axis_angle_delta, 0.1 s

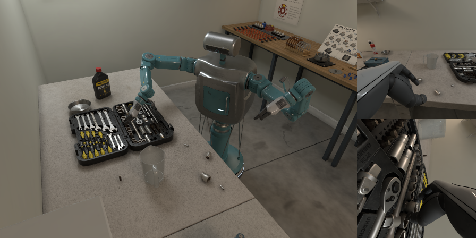R 683 -330 906, 35 -56 -75, 87 50 4, 14, tips 16 27 124, 16 67 125, 6 45 62. L 519 394 1143, -6 -61 -79, -100 9 0, 17, tips 15 -24 124, 15 -70 126, 7 -43 74. Base. Camera 1537 647 1807, -67 -47 -57, -57 82 1

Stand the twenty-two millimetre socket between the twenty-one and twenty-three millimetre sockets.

right position: 0.0 -0.1 0.0; gripper: 1.5; thumb: 0.0 -0.1 0.0; index: 0.1 0.2 0.0; middle: 0.0 0.0 0.0
left position: 0.0 0.0 0.0; gripper: 1.6; thumb: 0.0 0.0 0.0; index: 0.0 0.1 0.0; middle: 0.0 0.0 0.0
base: 0.0 0.0 0.0
